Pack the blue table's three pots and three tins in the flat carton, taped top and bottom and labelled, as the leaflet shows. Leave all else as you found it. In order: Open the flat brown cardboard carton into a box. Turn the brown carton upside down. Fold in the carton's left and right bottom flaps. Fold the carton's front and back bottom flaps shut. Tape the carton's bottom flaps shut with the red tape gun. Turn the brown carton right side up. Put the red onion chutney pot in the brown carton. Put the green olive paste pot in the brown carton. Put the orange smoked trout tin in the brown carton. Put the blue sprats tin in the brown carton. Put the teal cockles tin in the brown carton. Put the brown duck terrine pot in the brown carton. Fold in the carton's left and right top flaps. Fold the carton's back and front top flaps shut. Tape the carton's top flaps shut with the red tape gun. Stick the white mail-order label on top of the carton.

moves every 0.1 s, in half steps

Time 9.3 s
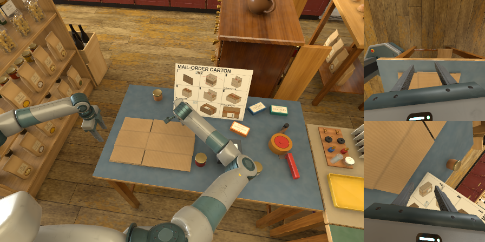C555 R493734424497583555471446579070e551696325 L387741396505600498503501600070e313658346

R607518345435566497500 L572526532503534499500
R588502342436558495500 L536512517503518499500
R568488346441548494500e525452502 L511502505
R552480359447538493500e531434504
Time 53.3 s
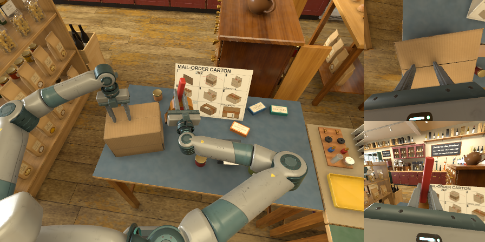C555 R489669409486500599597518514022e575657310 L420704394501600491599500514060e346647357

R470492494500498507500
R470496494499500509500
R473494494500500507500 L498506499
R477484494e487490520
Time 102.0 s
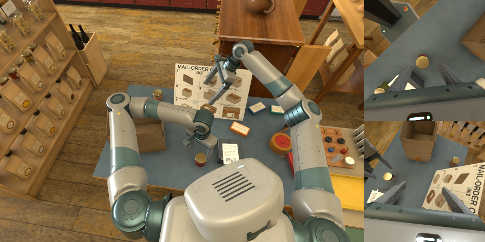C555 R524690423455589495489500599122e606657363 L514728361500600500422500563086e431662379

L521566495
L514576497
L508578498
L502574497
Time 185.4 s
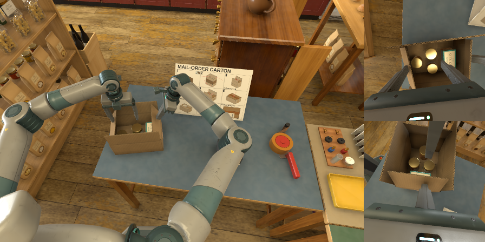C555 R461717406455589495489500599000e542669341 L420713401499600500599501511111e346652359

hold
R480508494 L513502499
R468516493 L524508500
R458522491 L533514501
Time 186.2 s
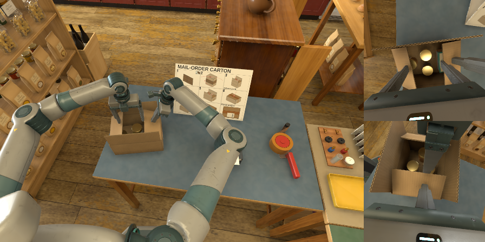C555 R454722405456590495489500599000e538672343 L427717402499600500599501511109e354655360

R491520496 L533536501
R492520497 L537544503
R497518498 L532548502
R506506499 L516536501
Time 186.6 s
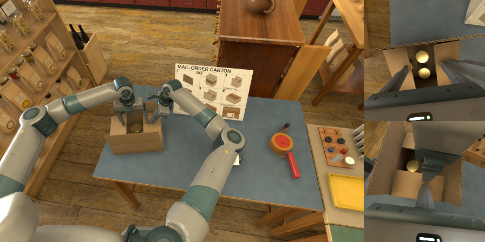C555 R453725404455589495489500599000e537674343 L432724402499600500599501511111e358659360

R511494498 L506528499
R522468493 L501520498
R531438482
R531418451e546460478 L501506498
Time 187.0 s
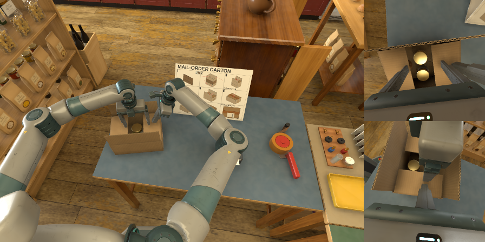C555 R456721404455589495489500599000e540672341 L433727402500600500599500511110e359661360

R523410416
R514412394
R509420387
R504442380
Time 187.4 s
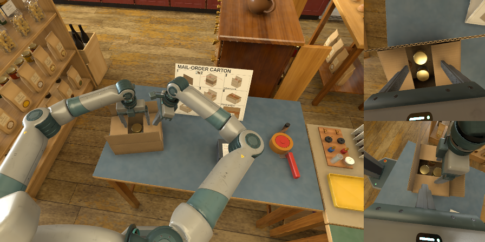C555 R459705387455589497490499599000e551665334 L433728402500600500599500511110e359661360

R503468379
R498510402e535506466
R494546438e521522476
R488552482
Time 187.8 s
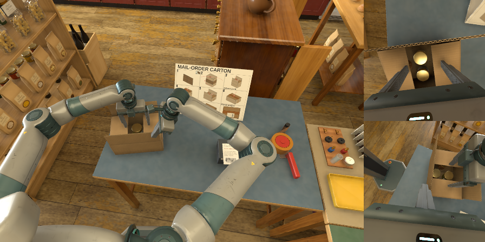C555 R460705370455589496489499599000e559665328 L433727402500600500599500511110e359661360

R484538513
R481516535
R481506543
R481502545
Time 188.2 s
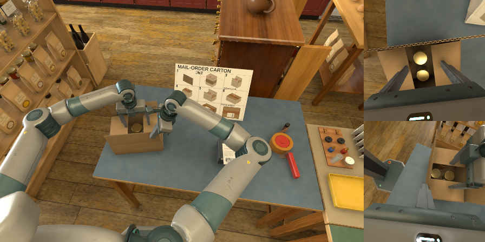C555 R457710373455589495489500599000e555668330 L433728402500600500599500511110e359661360

R480506544
R481514545
R482522544
R485532540
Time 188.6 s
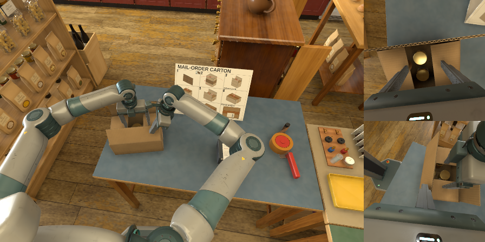C555 R455712382456589494489501599000e550669334 L433727402500600500599500511110e359661360

R486538534
R488544528
R490544522
R490544518
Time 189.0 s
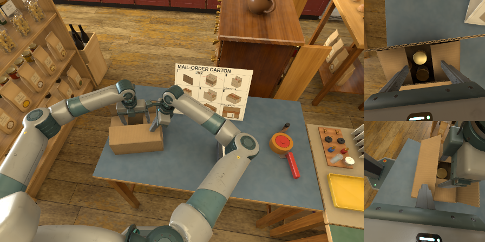C555 R454719388455589495489500599000e547672336 L433728402500600500599500511110e359661360

R490540515
R490534515
R493524514
R495516511
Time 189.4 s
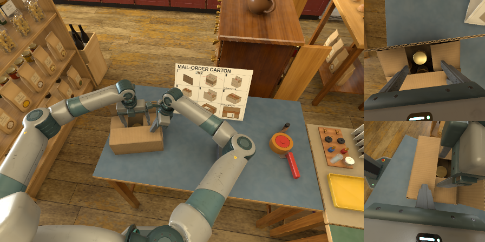C555 R453724391455589495489500599000e545675337 L433728402500600500599500511110e359661360

hold
hold
hold
L497484498500500500460
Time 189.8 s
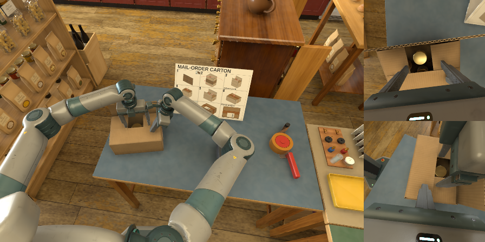C555 R453725391455589495489500599000e545675337 L433728402500600500599500511110e359661360

L496462499500500500460
L489434509500500500468
L479414524
L464400546
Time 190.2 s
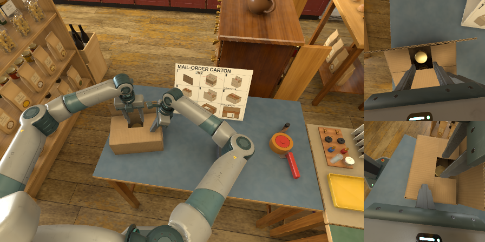C555 R453725391455589495489500599000e545676337 L432718404500600500599500511060e358656360

L453396565500502500500
L443414587
L438444598
L440494585
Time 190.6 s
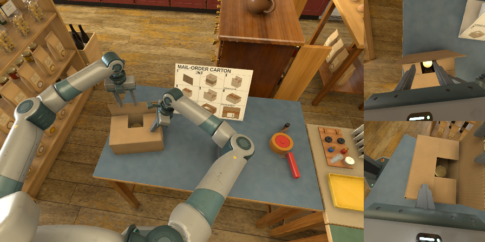C555 R453725391455589495489500599000e545676337 L423702419500600500599500510060e361646360

L447534561502502501500e517506500
L461550522e492524502
L476540489
L491522463500500500500
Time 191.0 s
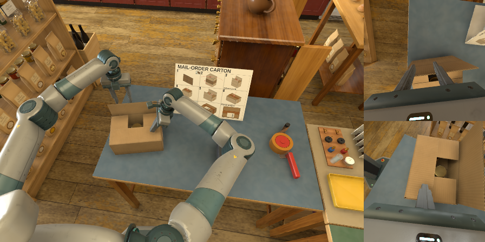C555 R453725392455589495489500599000e545674337 L416708426500600500600500509060e361649360

L499510448
L504504445496500499500
L504508445491500499500e481510499
L505514443487500498500e487508498
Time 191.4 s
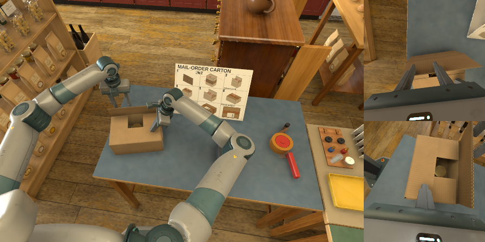C555 R453725391455589495489500599000e545675337 L416710417500600498600500510060e353651360

L506518441487500498500e487514498
Re498496503 L506522441488500499500
L505528443
L505532446
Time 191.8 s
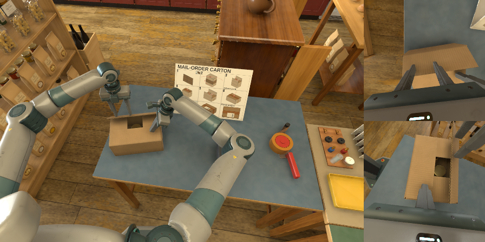C555 R453725392455589495489500599000e545675337 L417714408501600493599500511060e349653360

L505536446
L506536448
L505536453
L504538462
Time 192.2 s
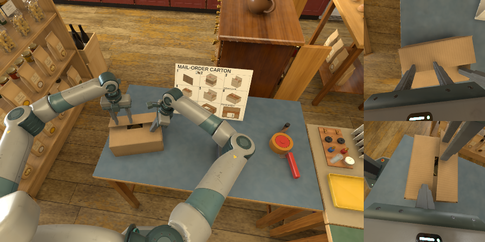C555 R453725392455589495489500599000e545675337 L418720399501600493599500511060e345657359

R499500497 L501538474
R501484491 L501534484
R501464481 L501528488
R505438457
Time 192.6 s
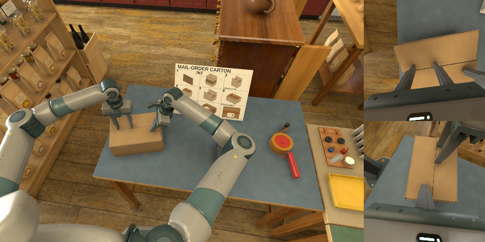C555 R453723391455589495489500599000e546674337 L418726397501600492599500510060e344661358

R514422440498506499500
R543436440488526497500
R571462449476548493500
R592486464468562490500
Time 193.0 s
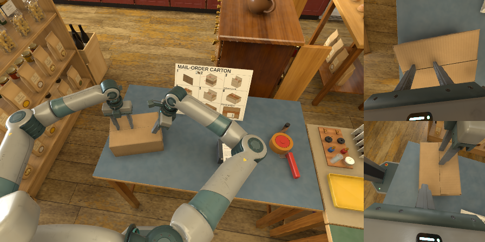C555 R460712381456590496503506600000e554668331 L418726396501600493599500510060e344661358

R600500474466568489500e556478449
R604506481466574486500
R608508484466578486500
R609510485466580486500
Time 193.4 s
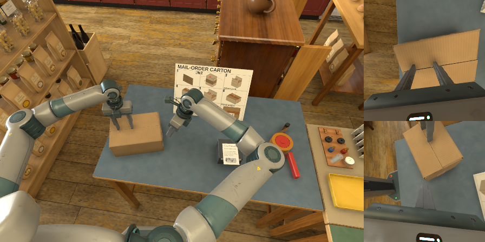C555 R479713377461592496548524584000e565664321 L418726396501600492599500510060e344661358

R611512486467580488500
R611512486470580487500
R611512486470582487500
R610512487472582488500
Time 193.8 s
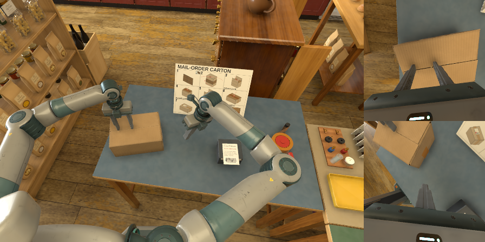C555 R499715375466594497584532544000e573662309 L418726396501600492599500510060e344661358

R610512487472582488500e530482453
R611514486473582486500
R611514486475584488500
R609514485476584486500
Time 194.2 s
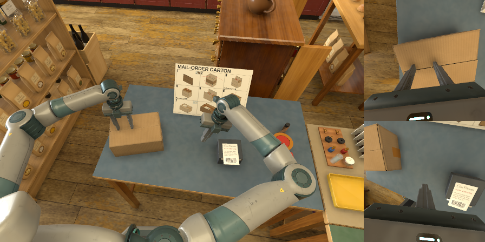C555 R520718372470595497595529490000e579659299 L418726396501600492599500510060e344661358

R611514486477584487500
R608514486479584488500
R611514486479584488500
R611514486481584489500
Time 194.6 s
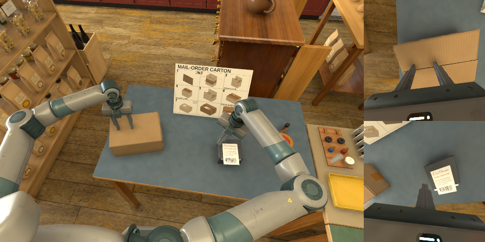C555 R540721370476597497577518439000e583658290 L418726396501600492599500510060e344661358

R611514486482584488500
R609514485483586489500
R609514485483586489500
R611514486485586487500
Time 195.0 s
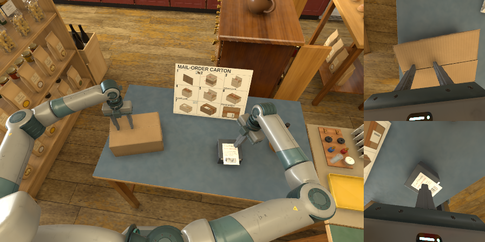C555 R561724367480598498535505406000e585657284 L418726396501600492599500510060e344661358

R608516486486586488500e506490485
R605516487488582489500e503492488
R604514486491580489500
R605514484491582489500
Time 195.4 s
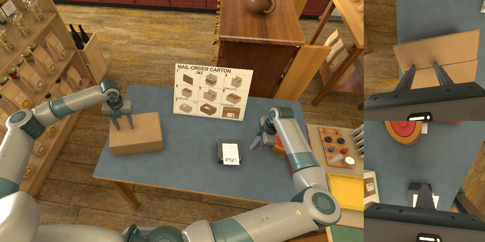C555 R580728365485599498483496402000e586656281 L418726396501600492599500510060e344661358

R608516484491584489500
R609516485492586490500
R609516485493586488500
R609518485493588488500
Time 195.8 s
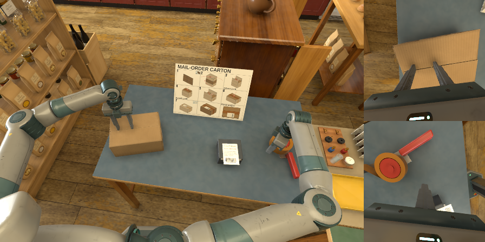C555 R600731362490600499435493425000e586656280 L418726396501600492599500510060e344661358

R609520485496588488500
R611522486498586489500
R609524485498584489500
R598526487500576490500
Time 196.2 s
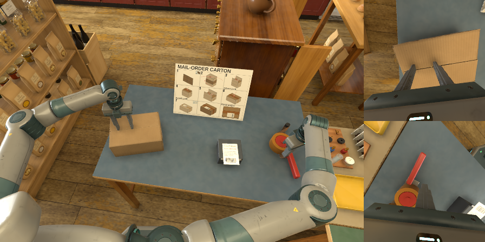C555 R618735360495600500407495464000e585658284 L418726396501600492599500510060e344661358

R579524491500564490500
R549516492500540493500
hold
R504500498
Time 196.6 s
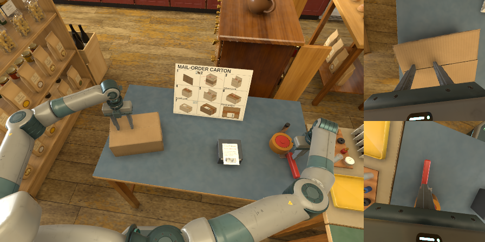C555 R632739358499600500400499500000e584661288 L418726396501600492599500510060e343661358

R498496499501500498500
hold
R497496498500500500540
R497498498500500500540
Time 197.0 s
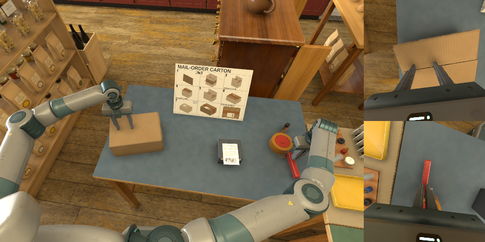C555 R632739358499600500400499500022e584661288 L418726396501600492599500510060e344662358

R497498498500500500540
R498496499501500498523
R498496499
hold
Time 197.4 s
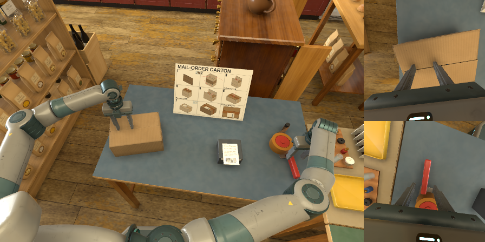C555 R632739358500600500400500500060e584660288 L418726396501600492599500510060e344661358

R497500498
R498510499
R499526502
R499544502e487518530
